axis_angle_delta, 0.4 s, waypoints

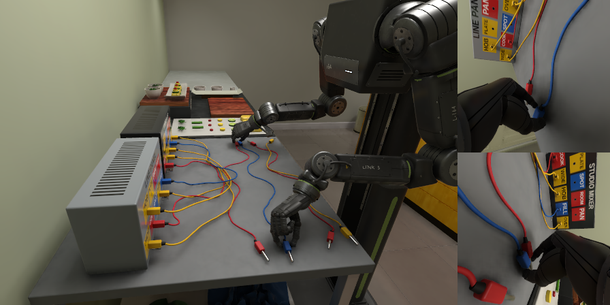R 372 -302 13, 14 -56 -82, 97 24 0, 8, tips 13 24 104, 13 54 105, 5 36 62, -8 34 55, -18 33 50. L 346 315 15, 1 57 -82, -100 2 0, 11, tips 13 -23 105, 13 -56 106, 6 -36 62, -8 -34 56, -18 -33 50. Base. Camera 542 731 460, -11 -89 -44, -99 11 2

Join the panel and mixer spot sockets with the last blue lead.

right position: -1.1 2.2 0.0; rotation: 0.12 0.13 0.98 4.2; gripper: 0.8; index: 0.0 0.0 0.0; middle: 0.0 0.0 0.0; ring: 0.0 0.0 0.0; little: 0.0 0.0 0.0
left position: 0.0 0.0 0.0; gripper: 1.1; thumb: 0.0 0.0 0.0; index: 0.0 0.0 0.0; middle: 0.0 0.0 0.0; ring: 0.0 0.0 0.0; little: 0.0 0.0 0.0
base: 0.0 0.0 0.0
